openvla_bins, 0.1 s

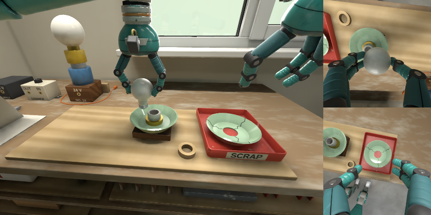R 203 -57 258, -2 59 80, 99 -11 11, 69, tips 0 -43 145, 12 43 147, -12 42 146. L -52 -50 357, -1 85 53, -100 -4 3, 51, tips 0 35 145, 12 -33 146, -12 -32 146. Base. Head 9 29. Camera 279, 0 -87 -49

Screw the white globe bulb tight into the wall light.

128 128 128 128 128 128 140 128 128 128 128 128 128 128 128 128 135 129 130 125 127 127 72 128 128 128 128 128 128 128 128 128 128 128 128 128 128
